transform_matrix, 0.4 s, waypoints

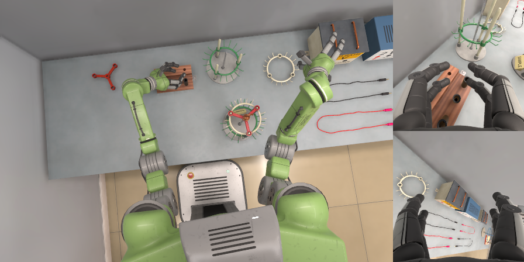R 562 -417 396, 66 -42 -62, 34 -57 75, 126, tips 18 -74 147, 18 74 147, -18 74 147, -18 -74 147. L 637 101 134, 38 -71 -59, -86 -50 5, 34, tips 18 25 147, 18 -25 147, -18 -25 146, -18 25 146. Base. Camera 235 39 1345, 11 1 -99, -11 -99 -2
right matrix: 0.666 0.340 0.664 0.562 0.708 -0.570 -0.417 -0.417 0.237 0.748 -0.620 0.396; gripper: 0.126; thumb: 0.018 -0.074 0.147; index: 0.018 0.074 0.147; middle: -0.018 0.074 0.147; ring: -0.018 -0.074 0.147
left matrix: 0.329 -0.862 0.385 0.637 -0.487 -0.504 -0.713 0.101 0.809 0.048 -0.586 0.134; gripper: 0.034; thumb: 0.018 0.025 0.147; index: 0.018 -0.025 0.147; middle: -0.018 -0.025 0.146; ring: -0.018 0.025 0.146
base: 0.000 0.000 0.000

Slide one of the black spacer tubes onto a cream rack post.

right matrix: 0.666 0.341 0.664 0.562 0.708 -0.570 -0.417 -0.416 0.236 0.748 -0.621 0.396
left matrix: 0.365 -0.790 0.492 0.612 -0.452 -0.613 -0.649 0.175 0.814 0.014 -0.580 0.123
